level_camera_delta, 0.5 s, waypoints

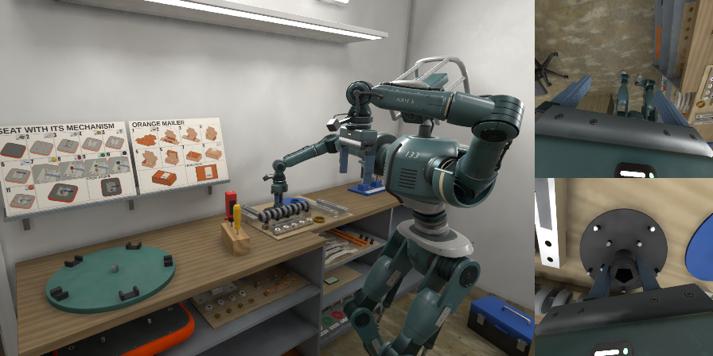R 65 568 1637, 1 100 0, 38 -1 93, 44. L 236 206 851, 0 100 0, -28 0 96, 110. Base. Camera 1408, 0 25 97, 100 -1 0

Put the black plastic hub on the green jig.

R500450500500500501490 L500499500 B500500500
